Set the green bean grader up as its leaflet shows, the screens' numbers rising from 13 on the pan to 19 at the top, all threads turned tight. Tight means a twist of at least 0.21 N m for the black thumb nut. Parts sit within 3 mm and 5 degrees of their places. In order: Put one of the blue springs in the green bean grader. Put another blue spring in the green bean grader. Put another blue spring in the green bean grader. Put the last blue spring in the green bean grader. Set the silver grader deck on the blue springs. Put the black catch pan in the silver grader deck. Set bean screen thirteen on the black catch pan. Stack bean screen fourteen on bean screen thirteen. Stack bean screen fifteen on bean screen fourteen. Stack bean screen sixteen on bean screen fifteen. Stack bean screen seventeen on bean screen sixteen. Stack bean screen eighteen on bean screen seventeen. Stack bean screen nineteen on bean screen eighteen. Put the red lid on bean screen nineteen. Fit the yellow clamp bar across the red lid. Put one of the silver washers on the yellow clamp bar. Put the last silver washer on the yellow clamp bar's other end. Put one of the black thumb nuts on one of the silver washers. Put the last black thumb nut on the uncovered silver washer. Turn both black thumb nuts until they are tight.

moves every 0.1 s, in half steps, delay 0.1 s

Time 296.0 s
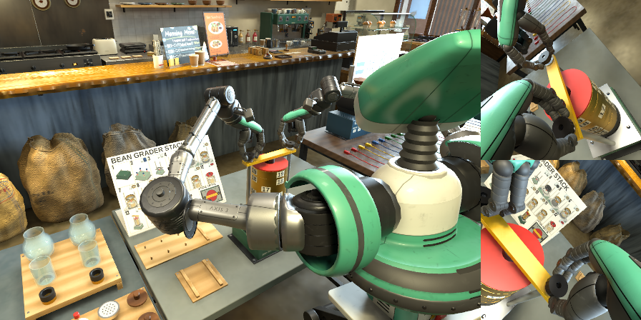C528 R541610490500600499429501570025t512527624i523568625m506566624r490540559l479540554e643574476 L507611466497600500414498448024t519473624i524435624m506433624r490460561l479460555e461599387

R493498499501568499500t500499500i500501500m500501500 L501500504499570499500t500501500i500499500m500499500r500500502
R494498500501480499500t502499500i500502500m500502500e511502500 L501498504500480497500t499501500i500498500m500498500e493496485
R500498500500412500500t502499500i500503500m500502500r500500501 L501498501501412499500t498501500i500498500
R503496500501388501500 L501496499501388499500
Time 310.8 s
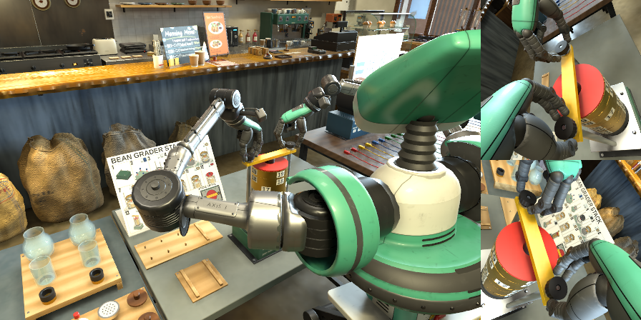C528 R540610490500600500401500512032t513522625i524570625m506570625r490541557l478541551e646577476 L507611467498600500446499416033t516478625i524431625m506430625r490458557l478459552e459592377

R499500501500384500500t502502500i500501501m501501501r500500505l501499504e417528511 L501500499501386499500t499498499i500499500r500501508l500501504
R499502501499382501500t502505500i500497501m501497501r500499508l501499508 L501500501503384500500t499494499i500504500m500504500l500500505
R499500499499384501500i500496500 L501500501503384500500t500495500r500500503
R500502497497440500500t501504499i500498499m500498499 L500498500501440501500t500499500i500501500m500501500
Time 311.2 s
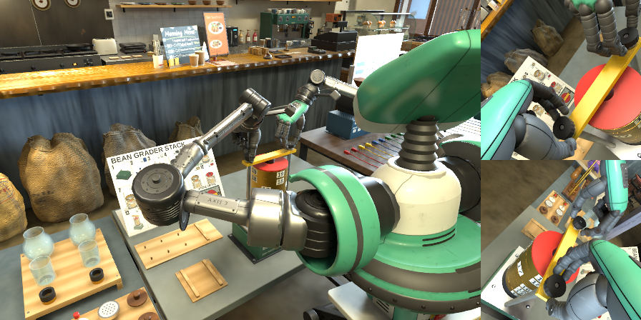C528 R540610490499600501424500435031t514524624i524571626m507570626r490540562l479539556e631584479 L507611467499600500524500403031t515476624i524430625m506430625r490460565l478461557e460588381

R500500500499530499500t500507499i499496499m499497499r500501499l500500499e528494503 L500498500499530501500t501497500i499499500r500500499l501500500
R503498500500594497500t500512497i499495499m499496498r500500497l500500497 L501498499497594503500t501492498i499500499m500501499r500500497l501499498
R503496497500614497500i499494499l501500497 L500498497499614501500t501489497i499503499m500503498
R500498497499616499500t503510498i499492499m500496499r500500497l501501497e590472491 L499498499499616501500m500503499r500500497l501500497
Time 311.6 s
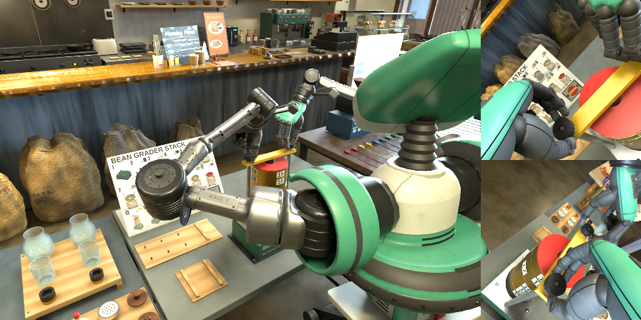C528 R540610490500600500421500438024t514528624i524569625m506566625r491540564l479539558e632584479 L507611467499600500521500402029t516475624i523432625m506431625r490460565l479461559e460589381

R497498497500614500500t505510498i499493498r500500497 L496498501500614500500t499491498i500503500m500504499r500500497l501500498e497512486
R499498496500612500500l500500498 L497498503500612500500t497491498r500500497l500500498
R499498496499608501500t505509498i499496499m500499500r499500497l500500498 L497498503500610500500m500503500r500500497l500500498
R497498497499608501500t506506499i500498500m500501500l500500498 L497500503499610499500r500500497l500500498
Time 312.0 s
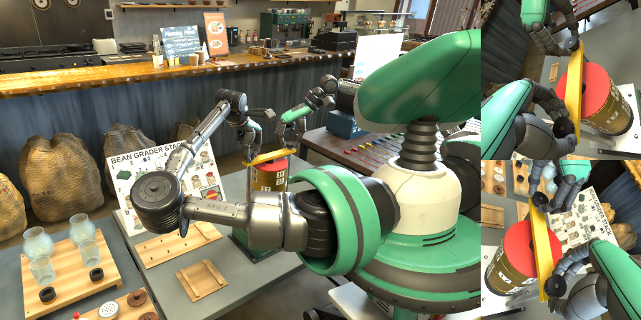C528 R540610490501600500400501505023t513527624i524567625m506564624r491540561l479540555e646576476 L507611467498600500452499412025t518473624i523434624m506433624r490460562l479461556e459592377

R496498496500612500500t505505499i500498500r500501498l500501498e466436483 L499500504499614499500t496490498l500499498
R494498497501616499500t503503500i500499500r500501500l500500499 L499500504499618499500t497494499i500501500m500501500l500500499
R493498499500618497500t500501500m500499500r500500501l500500501e415440481 L501500504499620499500t499499500i500501500r500500501l500500501e544496601
R494498500501586499500t499500500i500501500m500499500 L503500506497584500500t500501500i500499500m500499500
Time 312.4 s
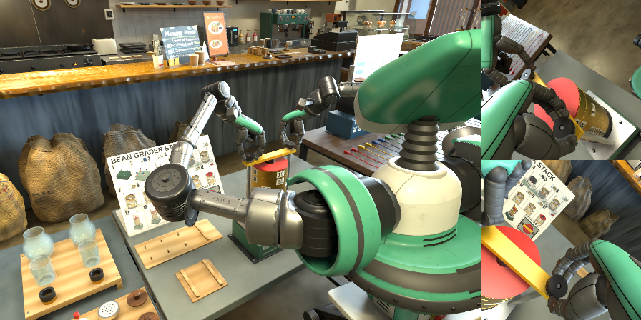C528 R541610490500600499441500581025t513527624i524568626m506566625r490541558l479541553e641564473 L507611466498600501402498482024t519473624i523435625m506433625r490460559l479460553e463595392

R497498500503500500500t500499500i500502500m500500499 L503500506500498500500t499502500i500498500m500498500
R500498500501424501500t502499500i500503500m500501500 L501500501500424500500t499502500i500498500m500497500
R503498500501390501500t502499500i500503500m500502500e572548515 L501498499501390499500i500499500e461498409
R501498501501384501500t501498499m500503500 L501496499501386499500
